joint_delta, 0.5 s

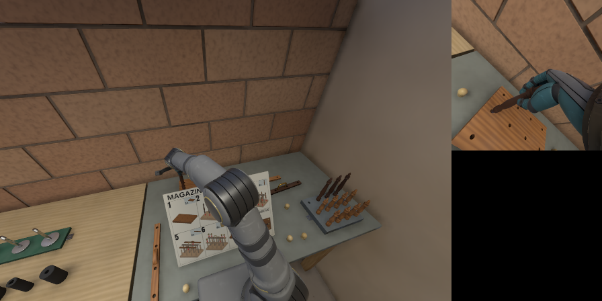R joints -32 28 -8 87 -25 30 43, 579 206 186, 5 0 -100, 100 1 5, 7, tips 13 31 104, 20 51 105, 6 49 105. Torso joints 574. Base. Camera 23 135 719, 76 -22 -61, -28 -96 0

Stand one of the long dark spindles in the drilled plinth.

R494514493505493483513493t501507498i499496498m500497499
